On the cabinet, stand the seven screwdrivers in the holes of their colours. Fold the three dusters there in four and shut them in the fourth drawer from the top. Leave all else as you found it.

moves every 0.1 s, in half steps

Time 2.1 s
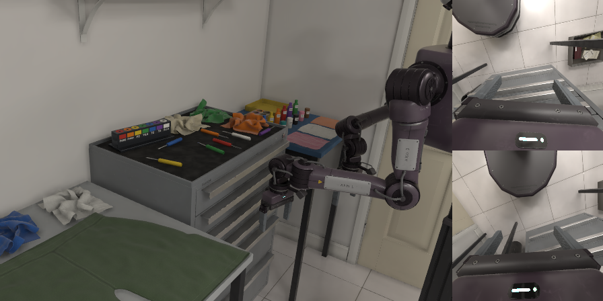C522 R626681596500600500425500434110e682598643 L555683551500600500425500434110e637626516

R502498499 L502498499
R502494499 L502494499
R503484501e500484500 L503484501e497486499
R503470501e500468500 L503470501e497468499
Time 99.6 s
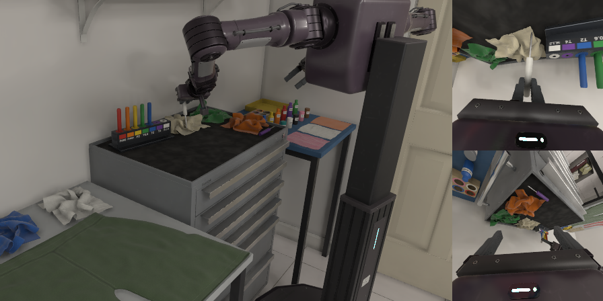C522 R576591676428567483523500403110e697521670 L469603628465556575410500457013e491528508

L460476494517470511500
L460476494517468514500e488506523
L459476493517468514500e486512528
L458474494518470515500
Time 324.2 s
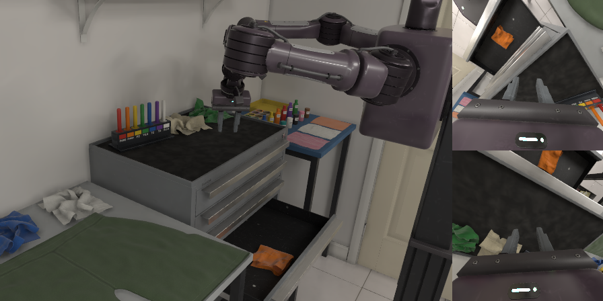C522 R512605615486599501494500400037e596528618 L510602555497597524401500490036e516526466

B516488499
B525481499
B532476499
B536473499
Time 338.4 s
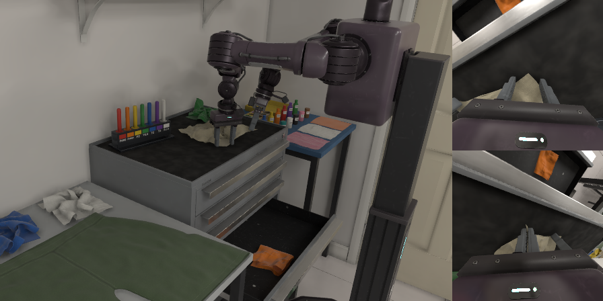C522 R536630635473593476492473404002e618537680 L510638611499600503409501458050e505539541

L501508497
L501504497
L501502497500498500500
hold
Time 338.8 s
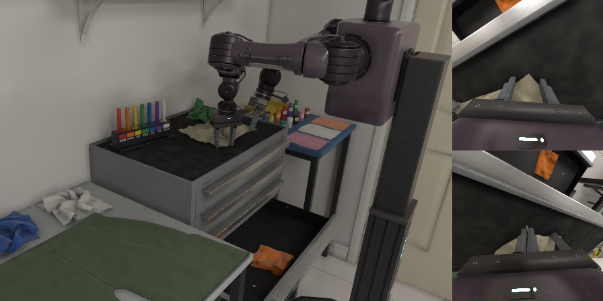C522 R536630635473593476492473404002e618537680 L510638611499600503409500457050e505540541

L501502497500500500500
hold
hold
L501502497500500500491
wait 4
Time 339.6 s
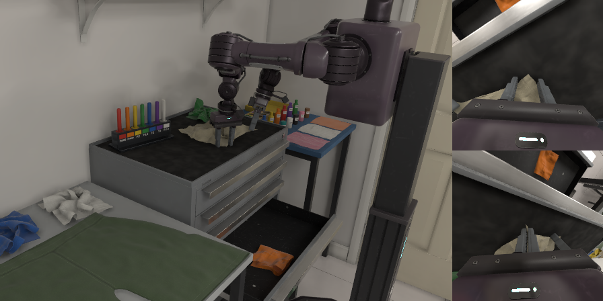C522 R536630635473593476492473404002e618537680 L510638611499600503409500458042e505540541

hold
L503502496500500500492
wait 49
L503502496500500500491
hold
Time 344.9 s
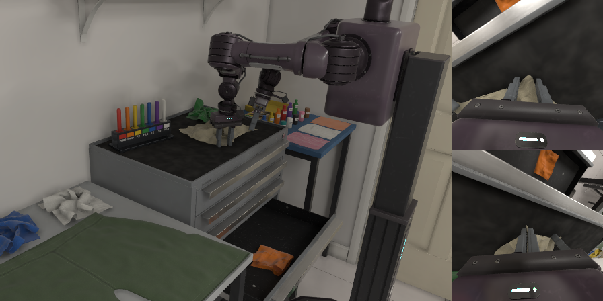C522 R536630635473593476492473404002e618537680 L510638611498600503409500458034e505540541

hold
hold
hold
hold
L500502496499500498492
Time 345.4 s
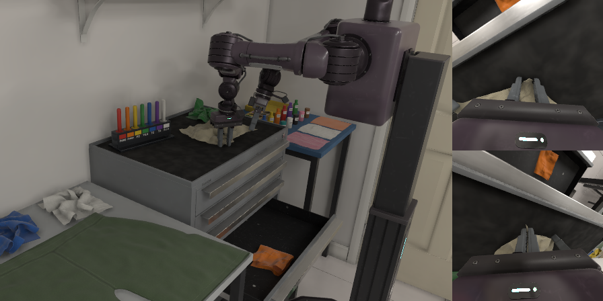C522 R536630635473593476492473404002e618537680 L510638611498600503409500458025e505540541

hold
L503504496500500500500
hold
hold
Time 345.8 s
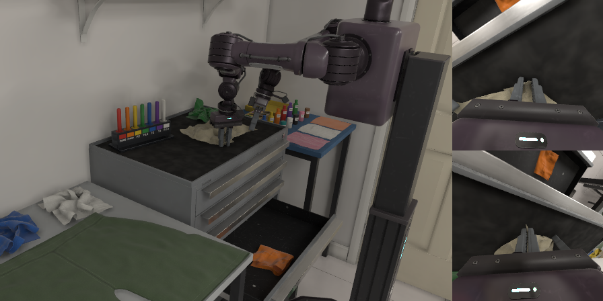C522 R536630635473593476492473404002e618537680 L510638611499600503409500458017e505540541

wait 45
L503502496500500500492
hold
hold
hold
hold
hold
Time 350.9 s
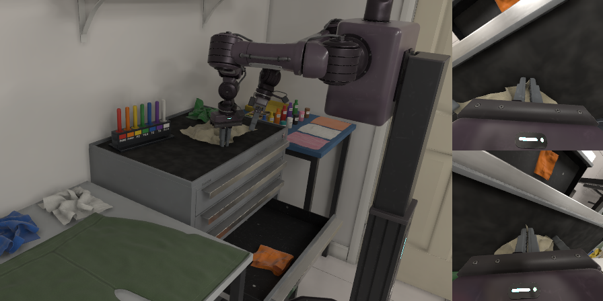C522 R536630635473593476492473404002e618537680 L510638611498600503409500458008e505540541

L501504497499500498495
hold
L502504495
hold
L502504495500500500500
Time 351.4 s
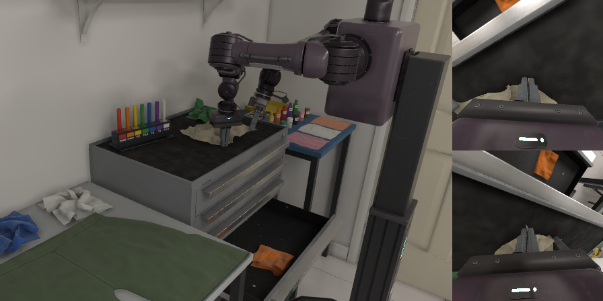C522 R536630635473593476492473404002e618537680 L509638612499600503409500458003e505540541

hold
hold
hold
L503498496
L503492496
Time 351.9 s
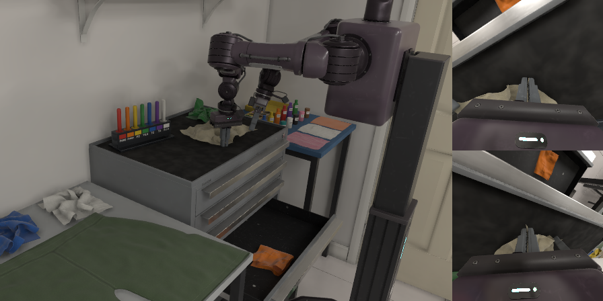C522 R536630635473593476492473404002e618537680 L510638611499600503409500458003e505540541

L501482497
L501476497
L501476497
L503478496
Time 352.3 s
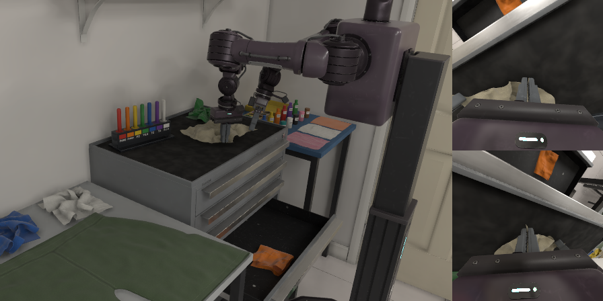C522 R536630635473593476492473404002e618537680 L509634611499600503409500458003e505538540

L503482496
L501488497
hold
L501496497
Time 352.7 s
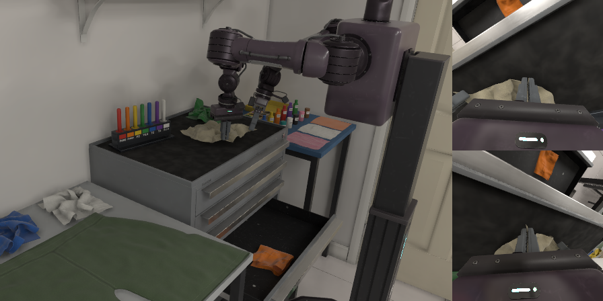C522 R536630635473593476492473404002e618537680 L510632611499600503409500458003e505537540

hold
hold
hold
R499494498504498500500 L500492496504502503500
R496486502508494502500 L501484493508504502500
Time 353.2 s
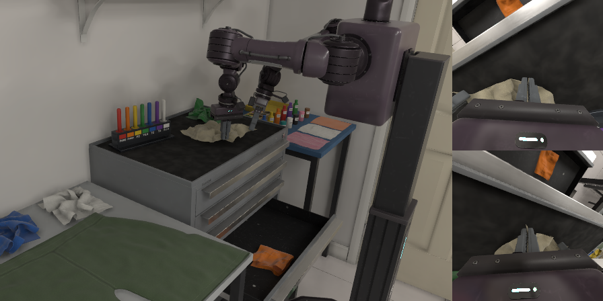C522 R536630636473594477493474404002e618536680 L509631611498600504409500458003e505537539

R495478503513492502500 L500476488512506505500
R494474506517492502500e480474493 L500472484516508507500e488482458
R490470508520490503500 L499466482518510508500
R490468510521488505500 L498462480518510508500
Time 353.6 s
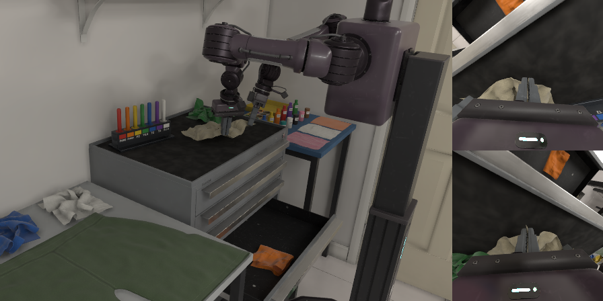C522 R534625637473595484499483401002e615531678 L509626609494599514407500463003e502533529

R490466510523486504500 L498458483518510508500
R491464509523488504500 L497456486517508511500
R492458507520492507500 L494454485512506514500
R493452504517496511500 L491448487510502518500
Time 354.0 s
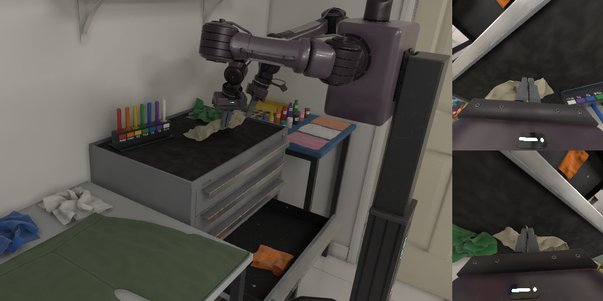C522 R531616640469595499509502400002e613526677 L508615605487595528405496469003e501530516

R492448502516500512500 L490448490507500517500
R494446501514502513500e499470494 L489448492507498517500e505474488
R494444501514502513500 L488448491507498517500e505472488
R494446501514502513500 L487450489505498518500e505474488
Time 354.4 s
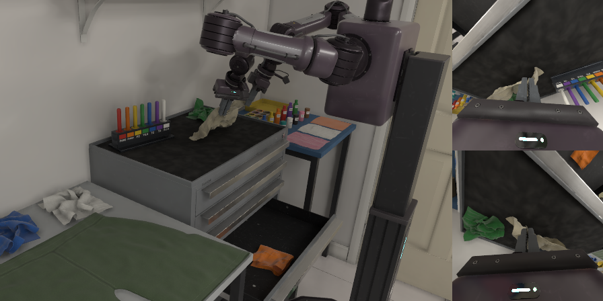C522 R529604640460591510507514401002e613519676 L505603603474591534406485468003e501524512

R495452498513502511500 L490458490506498515500
R497460499510502510500 L492464493504498511500
R497470499507500508500 L494472497502500508500
R498480501505500504500 L498480496501500506500
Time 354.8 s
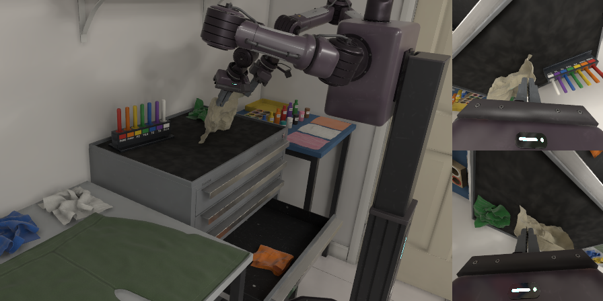C522 R528595640454587517505522403002e614516675 L503596602466587536408478467003e502520509

R500490500504500503500
R502496499 L502496499501500502500
hold
hold
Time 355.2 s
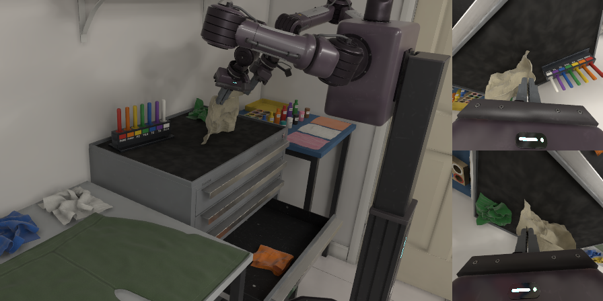C522 R528594640453586519505524403002e614515675 L502594602464586537409477466003e502520509

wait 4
R503496501 L504498500
R503486501e497486499 L504486500e500488504
R504470498e497470499 L502470499e500470504
R503456496e497460499 L502456499e499460503
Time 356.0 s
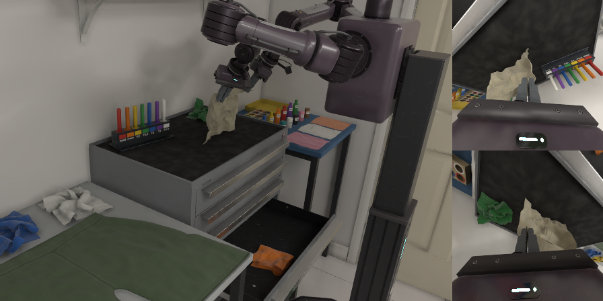C522 R528591641453586519505524403002e614511675 L502591602464586537409477466003e502516509

R504448498e497456499 L504448498e501456502
R504446498e499456498 L503446496e501454502
R504456498e497460499 L501456497e499460503
R502460499e496462500 L502460499e499462503
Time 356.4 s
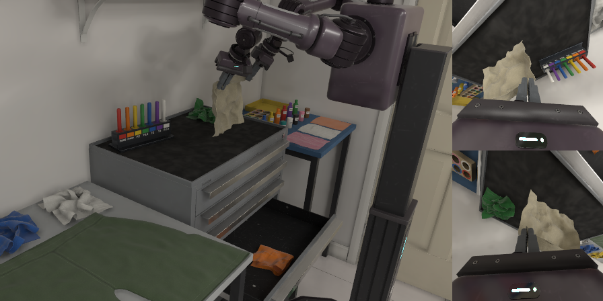C522 R528581641453586519505524403002e614501675 L502581602464586537409476466003e503506509

R500466500e496464500 L502466499e498464505
R502480499e493474499 L502480499e498474505
hold
hold
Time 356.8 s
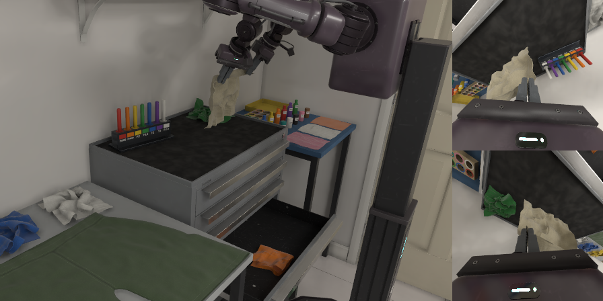C522 R528575641453586519505524403002e614495675 L502576602464586536409476466003e502500509

hold
hold
L504496498
hold
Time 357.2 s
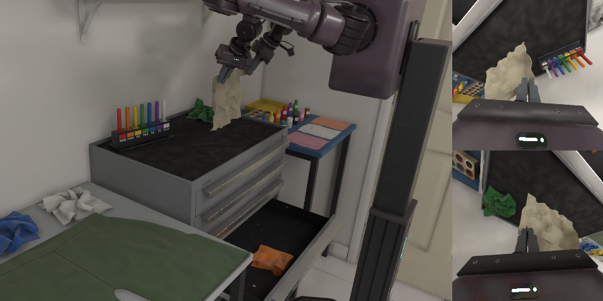C522 R528575641453586519505524403002e614496675 L502576602464586537409477466003e502500509

hold
hold
hold
hold
